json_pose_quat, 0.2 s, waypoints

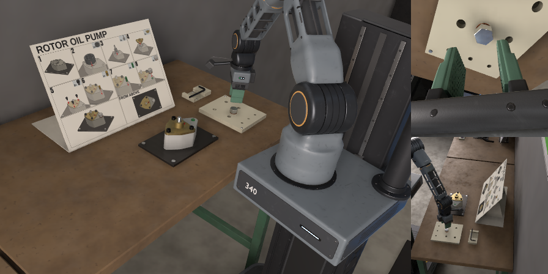R -148 -418 83, 0 0 -100, -66 -75 0, 40. Base. Camera 832 405 737, -61 -58 -55, -74 66 11
{"arm": {"position": [-0.148, -0.418, 0.083], "rotation": [0.001, 0.937, -0.350, 0.002], "gripper": 0.040}, "base": [0.000, 0.000, 0.000]}

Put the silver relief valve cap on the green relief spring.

{"arm": {"position": [-0.156, -0.419, 0.075], "rotation": [0.002, 0.948, -0.317, 0.001]}}
